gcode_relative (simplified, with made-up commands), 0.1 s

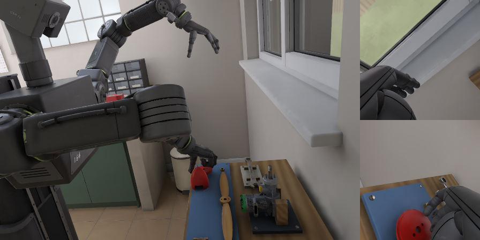R 432 125 18, 0 0 -100, 91 41 0, 32, tips 13 9 92, 13 70 93, 5 37 56, -8 34 50, -18 33 45. L 480 306 387, 0 0 -100, -100 0 0, 81, tips 13 10 103, 18 -89 104, 3 -90 105, -11 -90 102, -24 -88 86. Base. Camera 450 -599 448, -9 94 -31, 99 5 -15

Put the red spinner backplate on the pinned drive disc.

T1 G91 G1 X0.0 Y0.0 Z0.0 A0.0 B0.0 C0.0 S16.7
